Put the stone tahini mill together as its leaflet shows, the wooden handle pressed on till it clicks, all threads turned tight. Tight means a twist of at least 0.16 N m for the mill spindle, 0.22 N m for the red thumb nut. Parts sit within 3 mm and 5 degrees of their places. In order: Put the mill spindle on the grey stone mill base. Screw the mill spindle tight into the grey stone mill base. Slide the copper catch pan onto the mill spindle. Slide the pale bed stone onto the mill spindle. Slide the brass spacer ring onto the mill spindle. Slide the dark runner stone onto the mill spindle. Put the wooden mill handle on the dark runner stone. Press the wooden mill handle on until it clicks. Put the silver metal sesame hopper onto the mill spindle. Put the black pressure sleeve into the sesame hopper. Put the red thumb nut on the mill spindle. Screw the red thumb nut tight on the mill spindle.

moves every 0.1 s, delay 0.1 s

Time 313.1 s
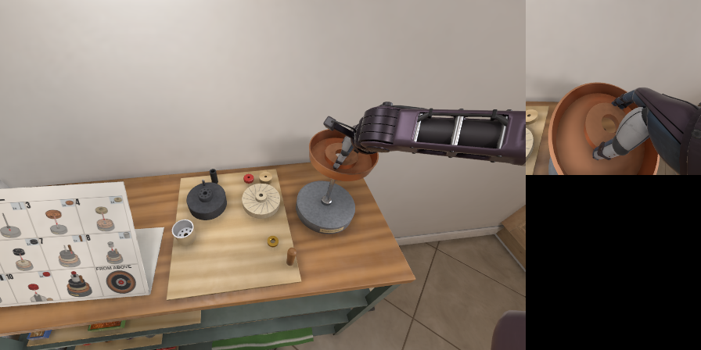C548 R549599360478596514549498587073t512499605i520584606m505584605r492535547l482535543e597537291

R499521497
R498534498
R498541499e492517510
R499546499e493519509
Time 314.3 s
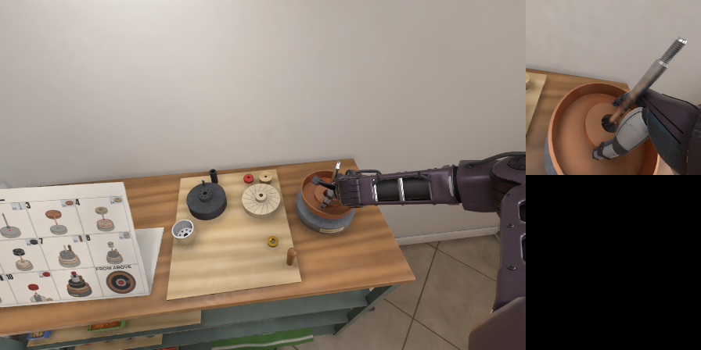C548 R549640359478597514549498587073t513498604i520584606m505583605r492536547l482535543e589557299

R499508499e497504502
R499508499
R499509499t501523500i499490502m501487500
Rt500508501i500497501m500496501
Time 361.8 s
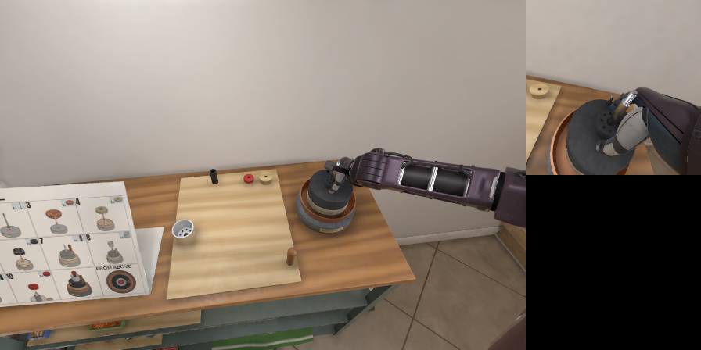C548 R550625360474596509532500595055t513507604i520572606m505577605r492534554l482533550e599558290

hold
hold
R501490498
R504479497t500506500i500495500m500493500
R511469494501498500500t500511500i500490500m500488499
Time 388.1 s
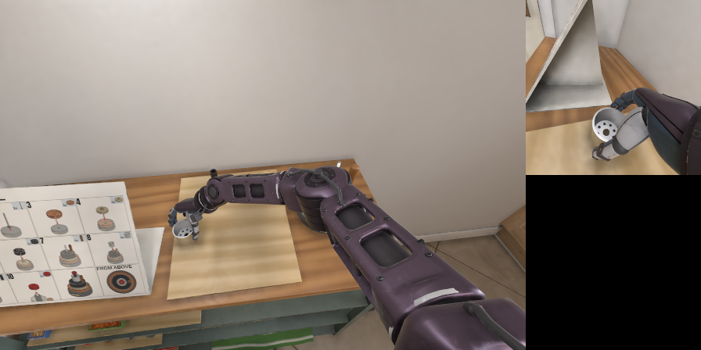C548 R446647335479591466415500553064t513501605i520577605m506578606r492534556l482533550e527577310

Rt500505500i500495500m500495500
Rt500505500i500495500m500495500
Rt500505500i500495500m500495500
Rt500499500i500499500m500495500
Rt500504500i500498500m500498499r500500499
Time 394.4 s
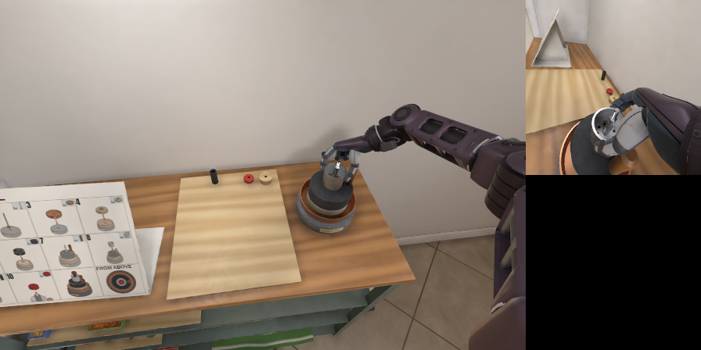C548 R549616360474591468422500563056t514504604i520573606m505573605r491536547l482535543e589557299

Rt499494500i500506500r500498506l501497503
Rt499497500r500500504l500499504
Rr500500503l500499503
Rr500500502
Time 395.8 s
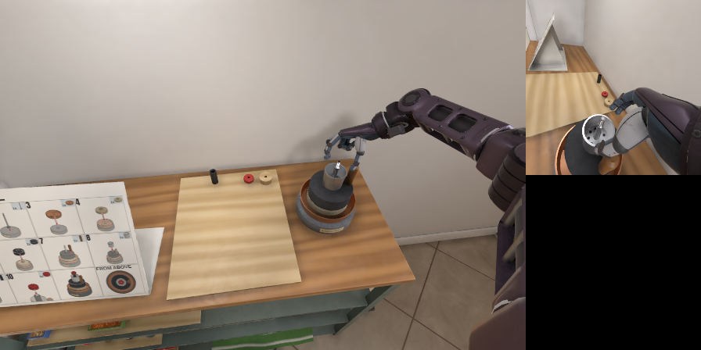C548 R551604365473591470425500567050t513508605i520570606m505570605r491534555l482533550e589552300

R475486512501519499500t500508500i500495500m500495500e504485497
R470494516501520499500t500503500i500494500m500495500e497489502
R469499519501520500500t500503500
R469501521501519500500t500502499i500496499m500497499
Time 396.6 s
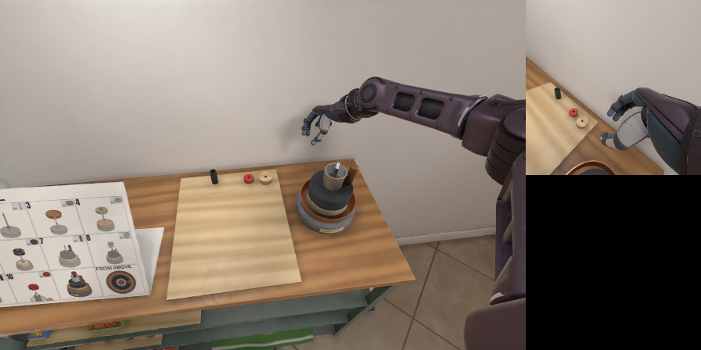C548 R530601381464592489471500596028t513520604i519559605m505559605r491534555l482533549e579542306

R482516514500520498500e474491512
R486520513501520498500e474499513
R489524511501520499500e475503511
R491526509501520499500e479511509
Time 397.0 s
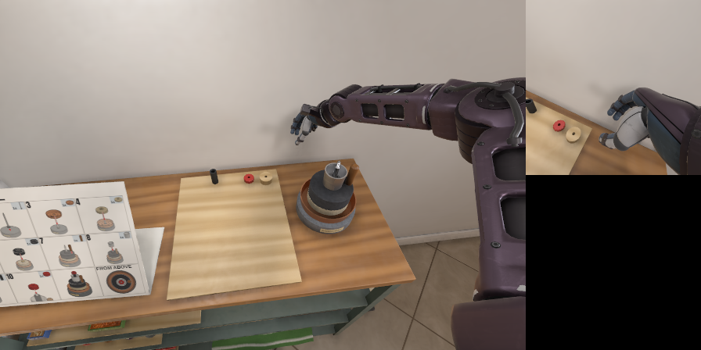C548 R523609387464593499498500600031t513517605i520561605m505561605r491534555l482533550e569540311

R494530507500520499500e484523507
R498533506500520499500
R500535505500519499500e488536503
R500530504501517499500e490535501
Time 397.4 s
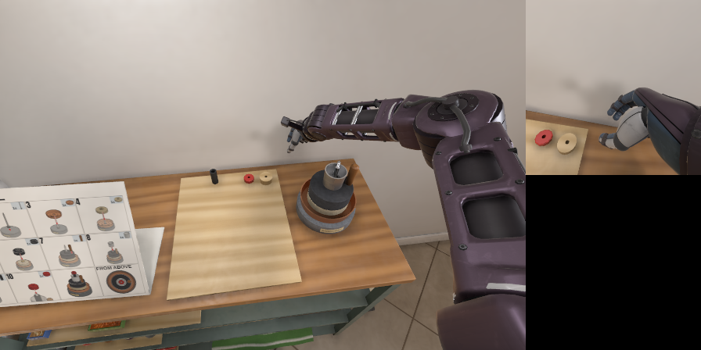C548 R522621391466594509525500597031t513517605i520561605m505561605r491534555l482533550e562550314

R501523502500513499500e491523499
hold
hold
hold
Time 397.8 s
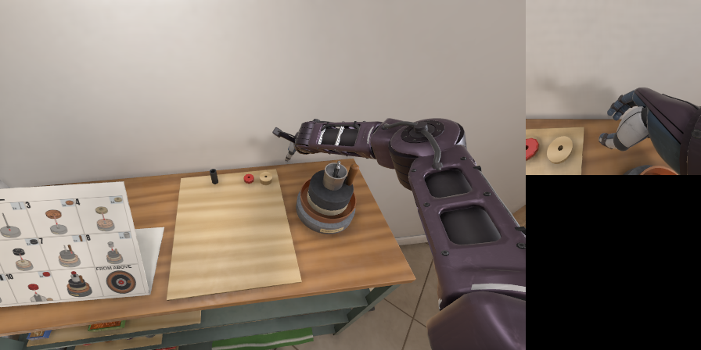C548 R522629392468594513539500592031t513517605i520561605m505561605r491534555l482533550e560556314

B500501500
B500507500
B500519500
B500534500
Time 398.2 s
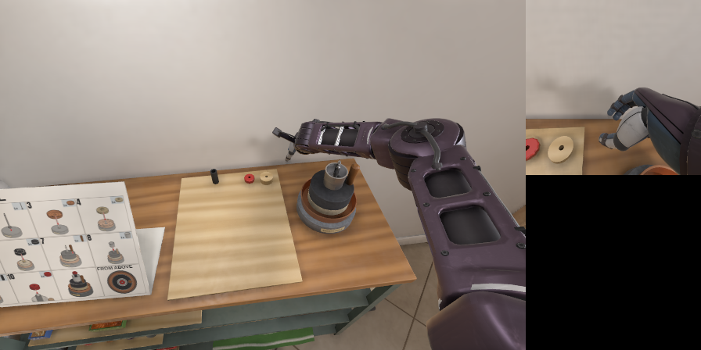C548 R521629392468594513539500592031t513517605i520561605m505561605r491534555l482533550e558556314

R494499498 B500547500
B500557500
R497499498 B499561501
B499564501
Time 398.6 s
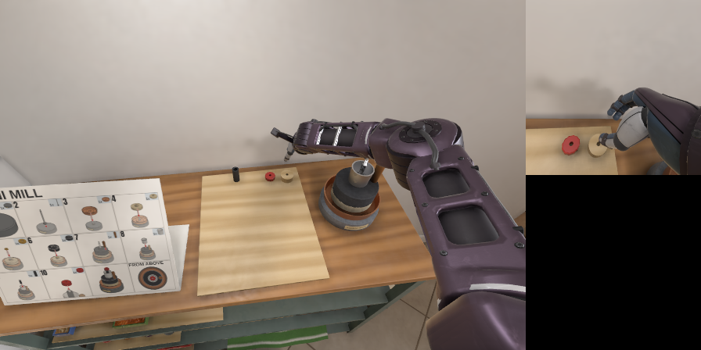C548 R521629392469594513539500592031t513517605i520561605m505561605r491534555l482533550e560556314

B500562500
B500556500
B500548500
B500537500
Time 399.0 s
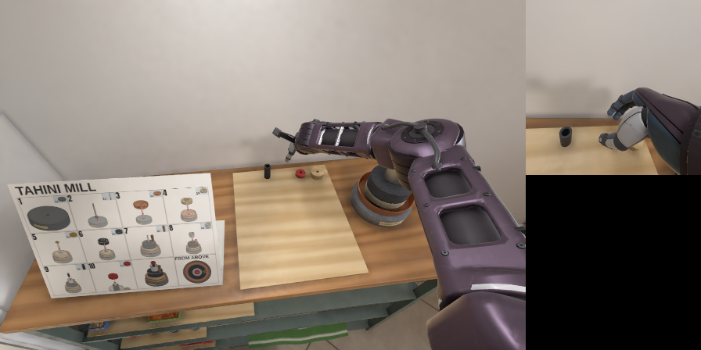C548 R523629392469594513539500592031t513517605i520561605m505561605r491534555l482533550e561557314

B500524500
hold
hold
hold
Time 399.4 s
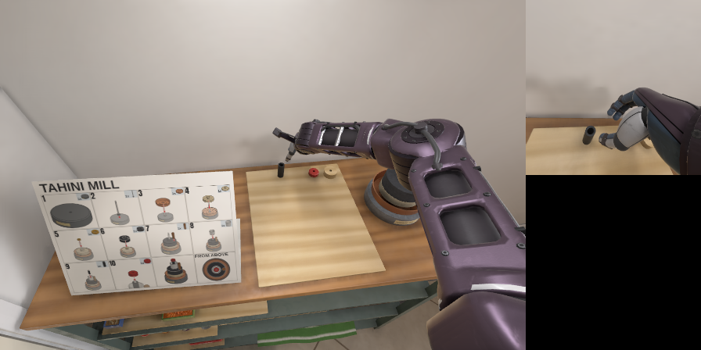C548 R523629392469594513539500592031t513517605i520561605m505561605r491534555l482533550e561557314

hold
hold
R496500498
R497505499
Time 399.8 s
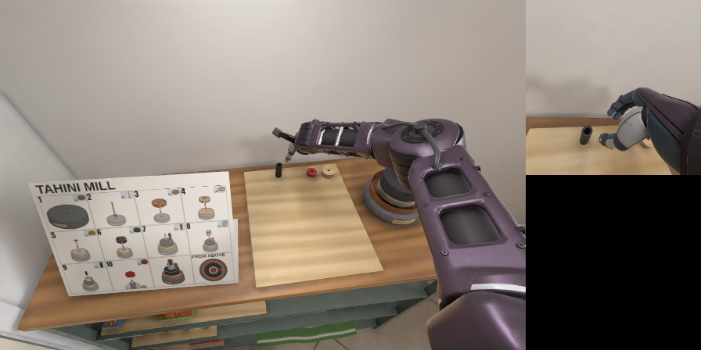C548 R522629392469594513539500592031t513517605i520561605m505561605r491534555l482533550e560557314

R498511499
R497514499
R496511499
R497507499
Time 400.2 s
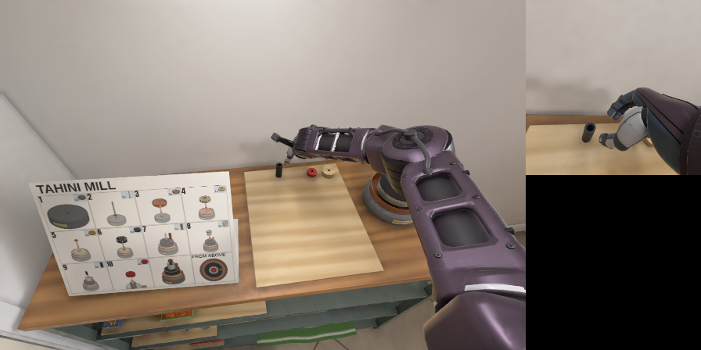C548 R521634392468594513539500592031t513517605i520561605m505561605r491534555l482533550e557560314

R498503499
hold
hold
hold
hold
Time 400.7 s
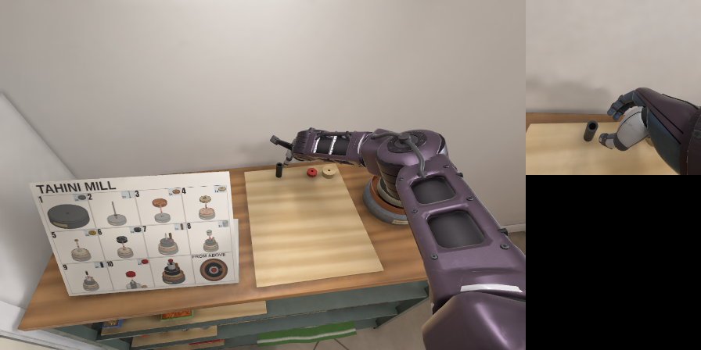C548 R521635392468594513539500592031t513517605i520561605m505561605r491534555l482533550e557561314

R491505503
R483512506
R482517506
R488517504
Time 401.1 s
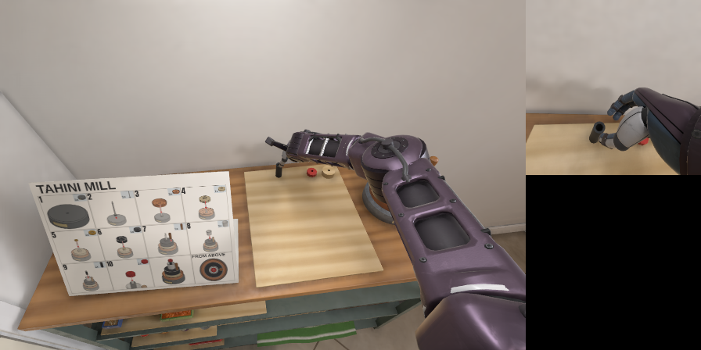C548 R516639394468594513539501592031t513517605i520561605m505561605r491534555l482533550e549566314

R495517501
R498516500
R499510499
hold
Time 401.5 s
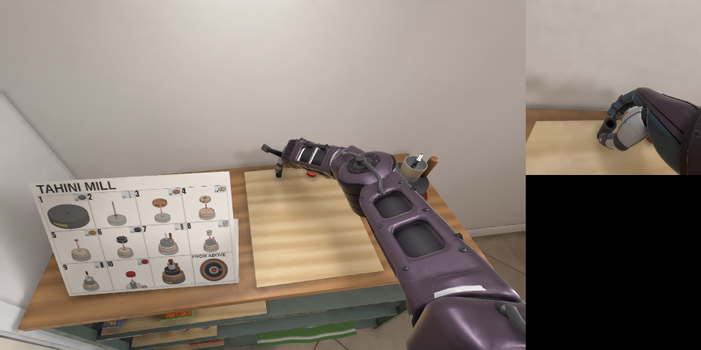C548 R515646395468594513539500592031t513517605i520561605m505561605r491534555l482533550e544572313

hold
Rt500506500i500496501m500496501
hold
Rt500506500i500495500m500495500
Rt500505500i500493500m500494500
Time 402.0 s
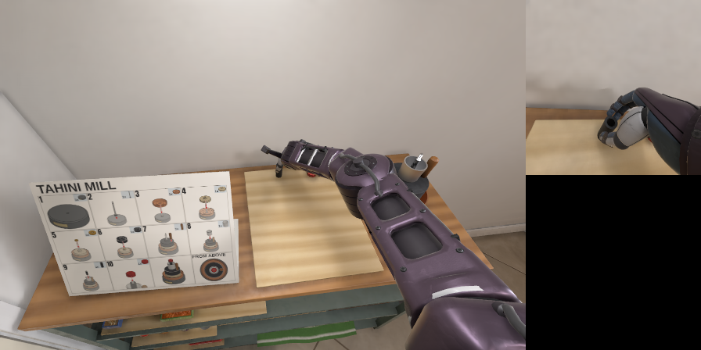C548 R515646395468594513539500592023t513522605i520557606m505558606r491534555l482533550e544572313

Rt500504500i500493500m500494500
Ri500494500m500495500
Rt500504499i500498499m500498499
Rt501509497i499497498m500497498r500500498l501500499
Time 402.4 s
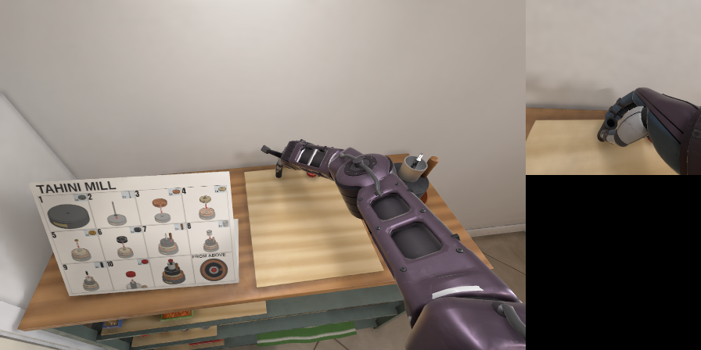C548 R515646395468594513539500592017t513523605i520552606m505553606r491534555l482533550e544572313

Rt501512496i499497498l501500498
Rt501511497m500496498r500500497
Ri499494499m499494498l501500498
Rr500500498l501500498
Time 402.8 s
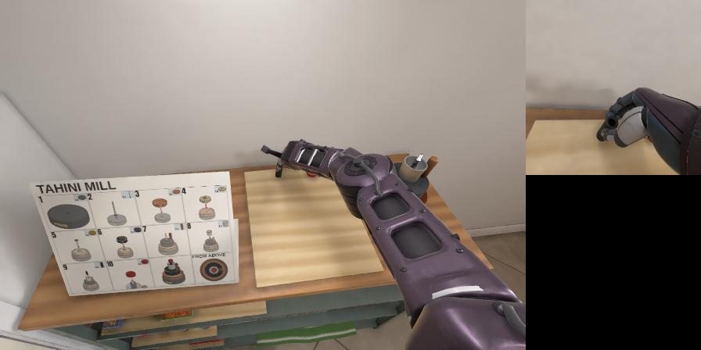C548 R515646395468594513539500592016t513525604i520553605m506554605r492534553l482533548e544572313

Rr500500498
Rr500500498l500500498
R502494498
R507485496501499500500r500500498l500500498
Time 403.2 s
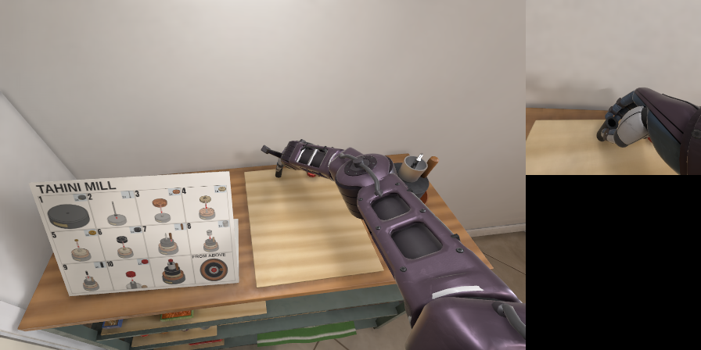C548 R515646395468594513539500592015t513525604i520552606m505554605r492534551l483533546e544572313

R518476493501497500500e534473505
R532473489500494500500
R542472485499493500500r500501498l500501499
R546471484499492500500
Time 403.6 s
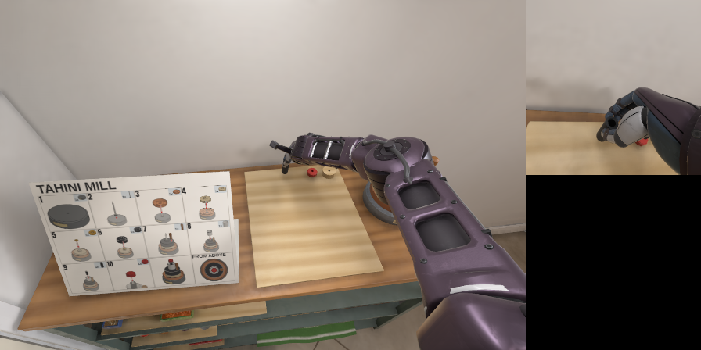C548 R524637392468594512534499594015t513525604i520552606m505553605r492533549l482533544e562560313

R546471484500492500500
R545471484500492500500
R545469484500492500500e543478478
R544469484499492500500e540484475
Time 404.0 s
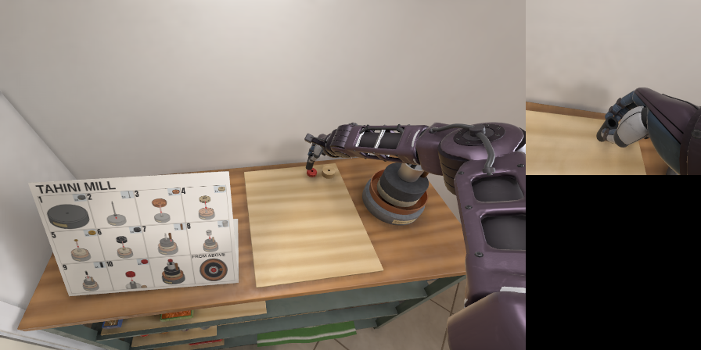C548 R543625386467594509524499597015t513525604i520552606m505553605r492534548l482534544e581550305

R544468485499491500500e538489472
R543468485500491500500e534491473
R542468485500492500500e529494473
R543466485500492500500e526495473
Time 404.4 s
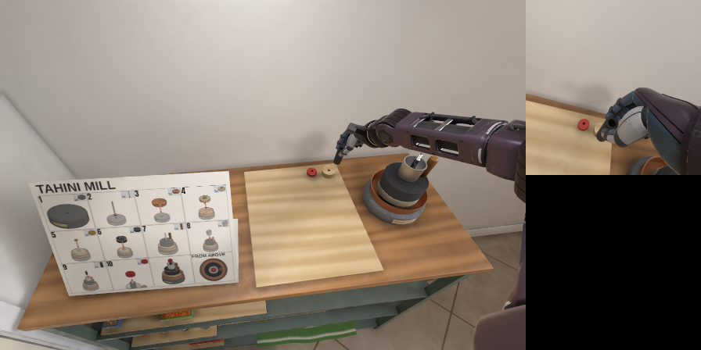C548 R561612380466594505512499599015t513525604i520552606m505553605r492534548l482534544e595546294

R543467485500492500500e522497475
R543467485500492500500
R543468485500492500500t499510497r500501499l500501499
R542468486500491499500
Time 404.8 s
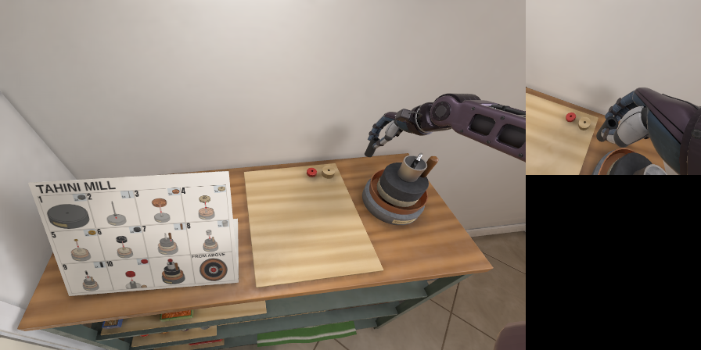C548 R580599375466594501502499600015t513525604i520552606m505553605r492534548l482534544e603545285

R542470486500491499500
R542474486499492500500
R536485488500493500500
R526499491500494500500
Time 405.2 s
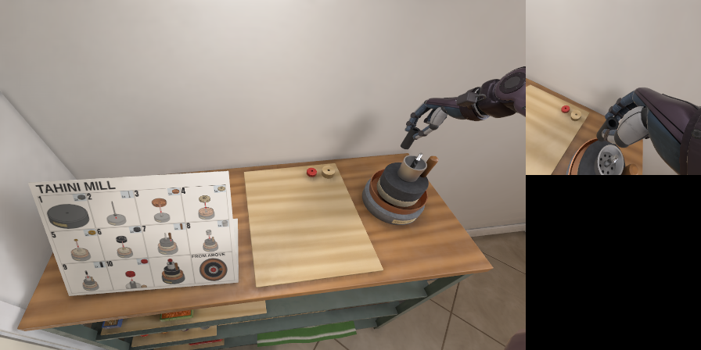C548 R598588369466594497490500599015t511525604i520551606m505554606r492535547l482535543e605545282

R515507494
R507506497t502510498m501495498r499501500
R502503498500499499500
hold
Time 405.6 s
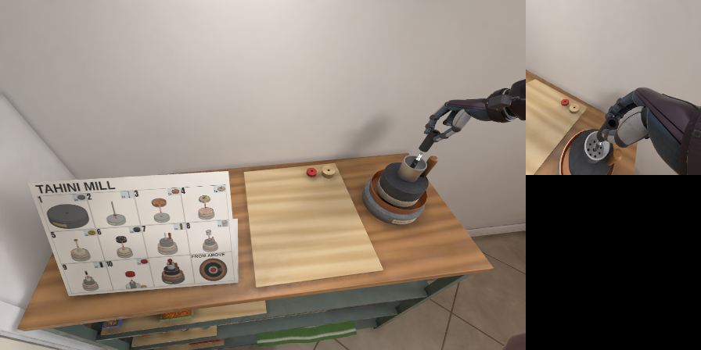C548 R604590367466594496486499599015t512525604i520551606m505554606r491536547l482535543e604546283

hold
hold
R497505499500500497500
R497511499501500494500
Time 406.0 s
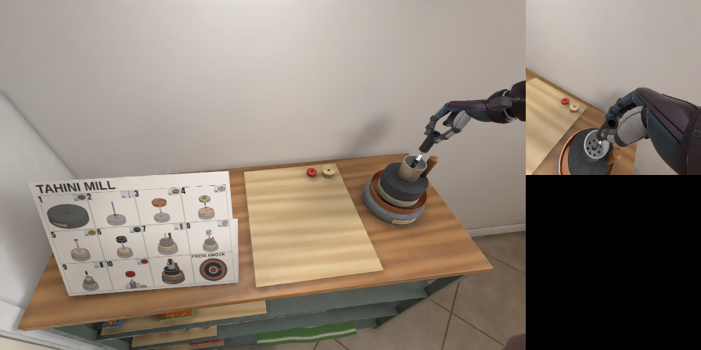C548 R604590367467594495485499599015t512525605i520551606m506554606r491536547l482535543e604546283

R498514499
R499514499
R499514499
R499515499
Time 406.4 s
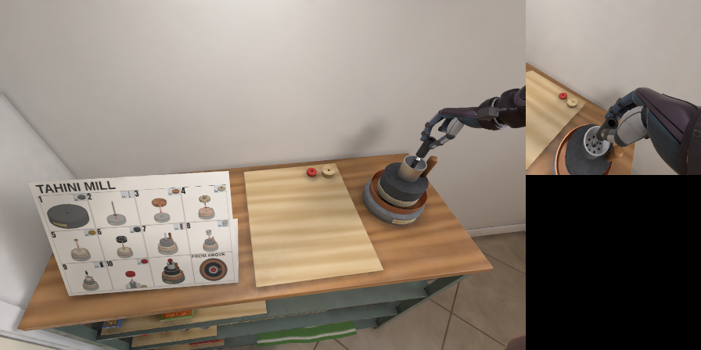C548 R604596368471596496485499599015t512525605i520551606m506554606r491536547l482535543e605548283

R498518499e498504502
R498522499
R498521499
R499518499
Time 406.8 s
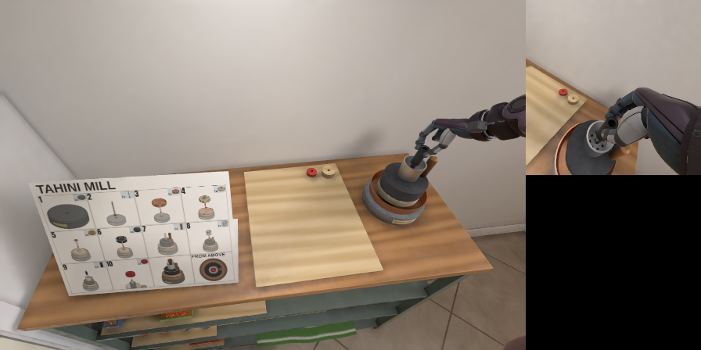C548 R604604368471596496485499599015t512525605i520551606m506554606r491536547l482535543e604551284

R499514499
R499512499t501508498i499497499m499496499
R498507499t500503500i500499500m500499500
Rt500499500i500501500m500501500
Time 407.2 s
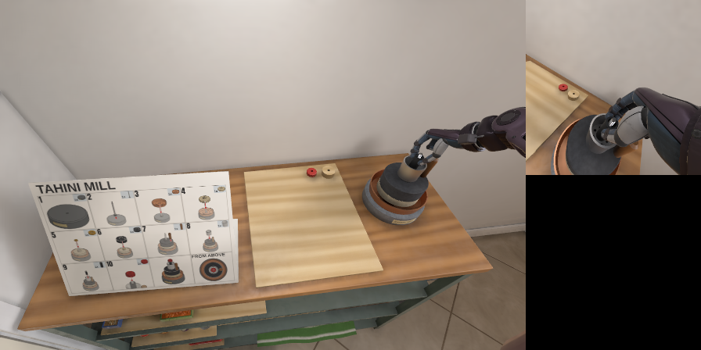C548 R604611368471596496485499599016t513525605i520552606m505554606r491536547l482535543e603554285

Rt500497500i500503500m501503500
Rt500495500i500505500m500505500
Rt500493499i500509499m500507499r500500501l500500502
Rt500496500i500506500m500504500r500498505l500499502
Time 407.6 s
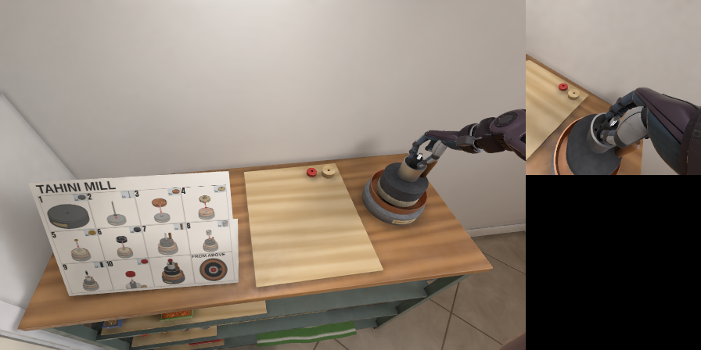C548 R604611368471596496485499599024t512521605i520556606m506557606r491536547l482535543e603554285

Rm500502500r500499504l501498505
Rt500501500r501497504l500499503
Rr501498503
Rr500499503l500500501
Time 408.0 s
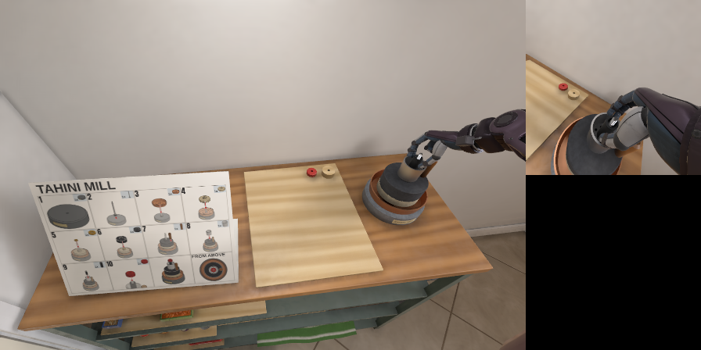C548 R604611368471596496485499599030t512518605i520561606m506561606r492533553l481533547e603554285

Rl501500501
Rr500501502l501500503
Rl500500501
R503494499l500500502
R511486500
R508479504503502500500t500492500i500507500m499507500
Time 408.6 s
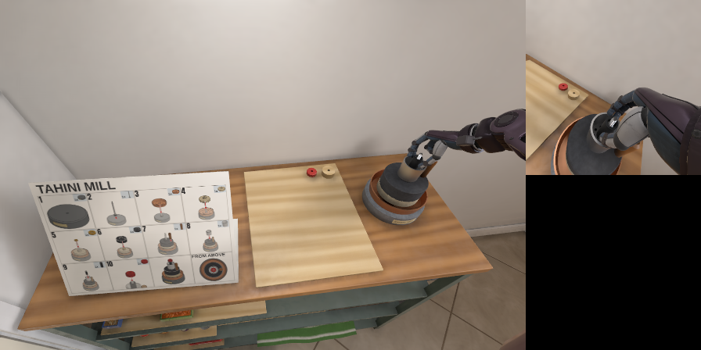C548 R605609368471596496485500599030t513518605i520561606m506561606r492534555l482533550e602553285

R493476508506504501500
R474482511508505501500
R458494512509505500500
R450511512507505499500e501495500
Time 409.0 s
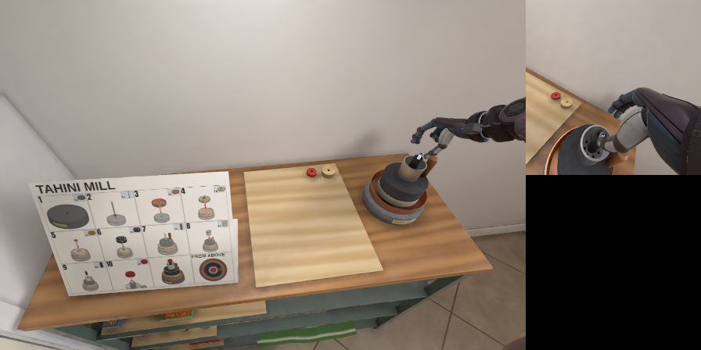C548 R600602372471595506490491599044t512511605i520567606m505567606r492534555l482533550e605550282

R451525511503504497500e493497511
R456533511500503496500e486501520
R458537511499502495500
R458538510498502495500
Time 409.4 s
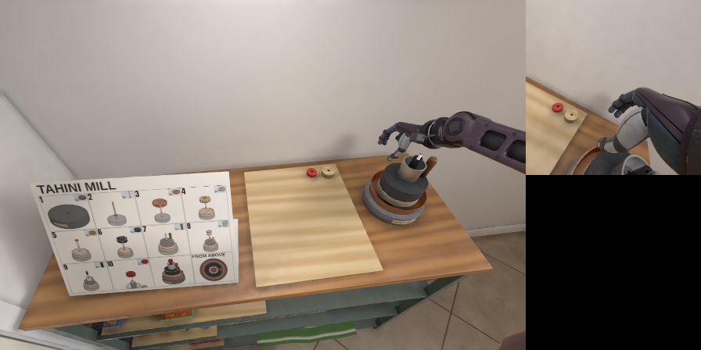C548 R584611377475596511495488599045t512511605i520567606m505568606r492534555l482533550e602550286

R458538509498503495500e473508529
R458537510497503493500e470514527
R460537510495503490500
R465532509494502487500
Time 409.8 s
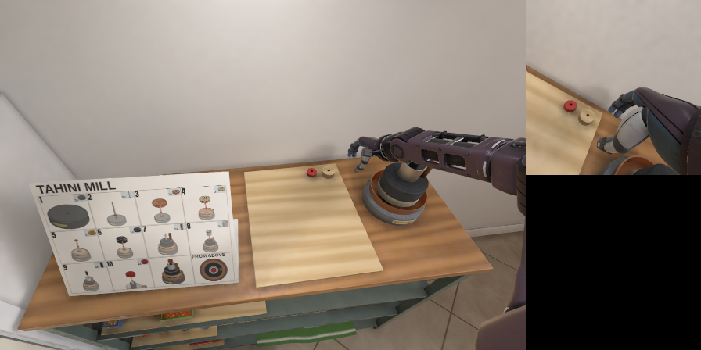C548 R565629381485599507497493600045t512511605i520567606m505568606r492534555l482533550e587555301

R474525507495502487500
R483516504496502490500
R492507501498501495500
hold
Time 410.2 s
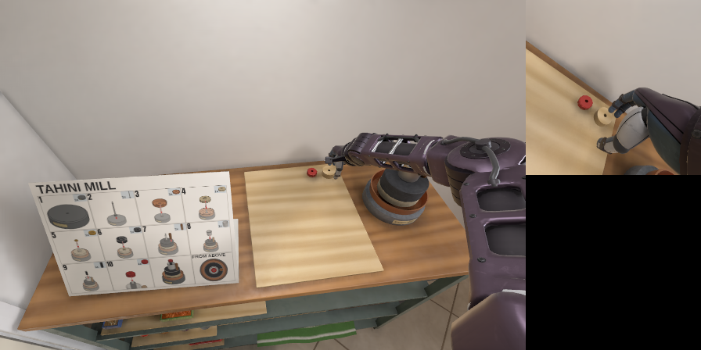C548 R556639384500600500499500600045t512511605i520567606m505568606r492534555l482533550e577559307

hold
hold
B500499501
B499493507
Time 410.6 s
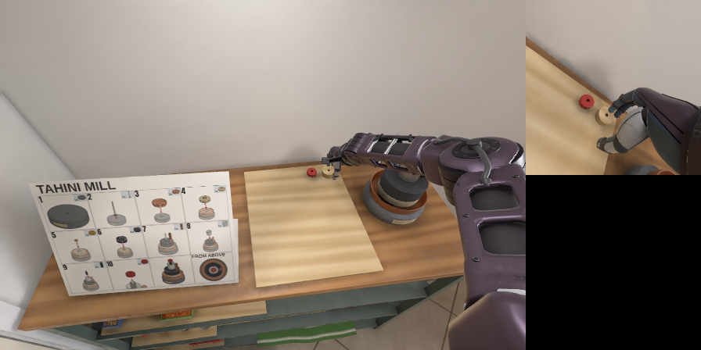C548 R556639384500600500499500600045t512511605i520567606m505568606r492534555l482533550e576559307

B498482517
B497469529
B496459540
B495452547
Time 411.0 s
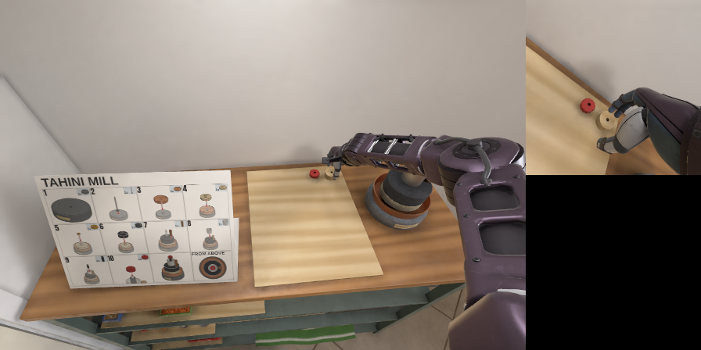C548 R557638384500600500499500600045t512511605i520567606m505568606r492534555l482533550e579559309

B495447551
B495447551
B496452547
B496459540
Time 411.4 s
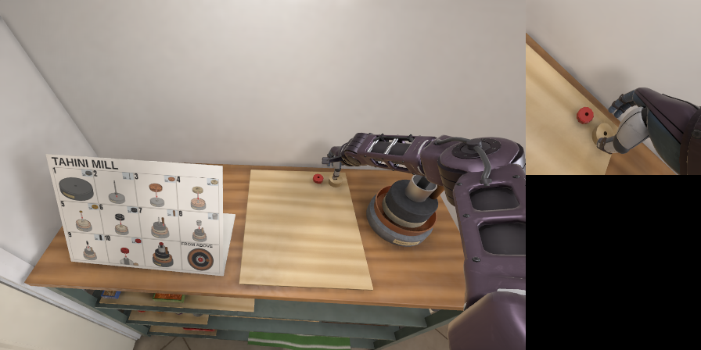C548 R556639384500600500499500600045t512511605i520567606m505568606r492534555l482533550e577559309

B497470530
B498483517
hold
hold
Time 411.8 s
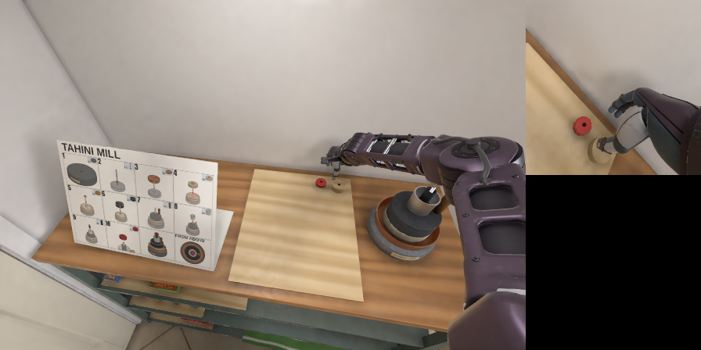C548 R555639384500600500499500600045t512511605i520567606m505568606r492534555l482533550e575559307

hold
hold
hold
hold
